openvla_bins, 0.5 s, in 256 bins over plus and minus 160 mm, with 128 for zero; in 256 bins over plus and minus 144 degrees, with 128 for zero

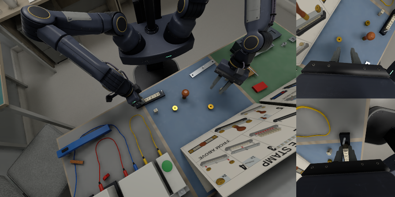R -35 8 726, 43 34 84, -40 -76 51, 17. L 305 -44 642, -24 64 73, -82 -54 20, 32. Camera 705, -12 -38 -92

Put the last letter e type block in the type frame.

129 130 129 134 125 129 23 128 128 128 128 128 128 74
